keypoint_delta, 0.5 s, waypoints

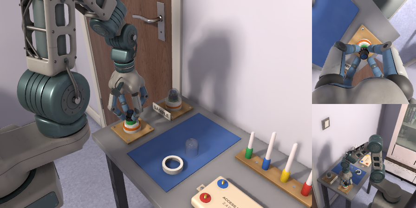R -108 517 715, 0 100 0, -56 0 83, 36, tips 0 -28 157, 27 0 157, 0 27 157, -27 0 158. Camera 591, -2 56 83, 100 4 0

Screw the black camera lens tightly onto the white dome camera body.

R501499499509501537489501465t500507500i492500500m500492500r508500500
